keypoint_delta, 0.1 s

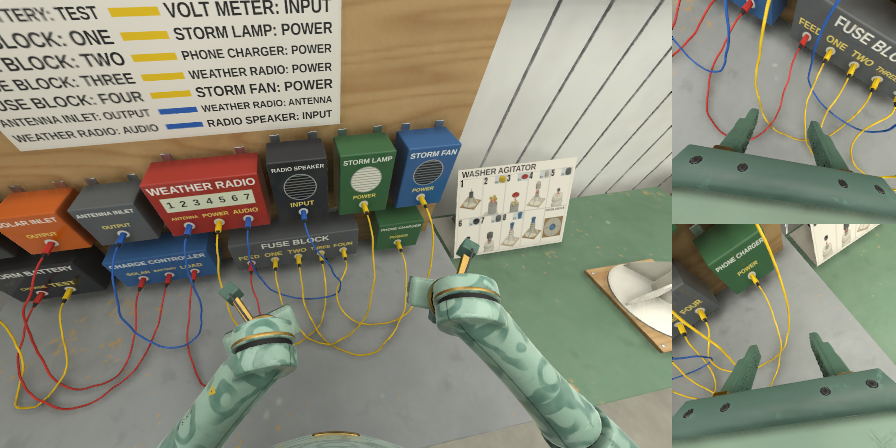R 193 492 268, 12 82 56, 98 0 -21, 66. L -147 522 212, -28 82 50, 88 0 48, 66. Base. Head 0 47. Camera 1478, 0 74 68, 100 0 0

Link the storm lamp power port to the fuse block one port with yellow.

done
